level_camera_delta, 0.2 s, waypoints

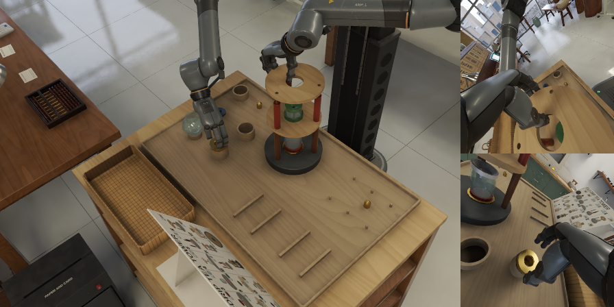R -139 1073 1013, 0 100 -2, 36 -2 -93, 71, tips 17 3 124, 28 91 125, 6 90 125, -13 40 67. L 68 850 1034, -1 100 -2, 68 -1 -74, 51, tips 17 -12 124, 27 -80 125, 6 -80 124, -14 -43 56. Base. Camera 1173, -7 75 65, 100 9 0

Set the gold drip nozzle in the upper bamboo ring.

R500500500500500500499t500500500i500500500m500500500r500500499 L501506500501499500486t503463490i498520496m500518495r500501500 B500500500
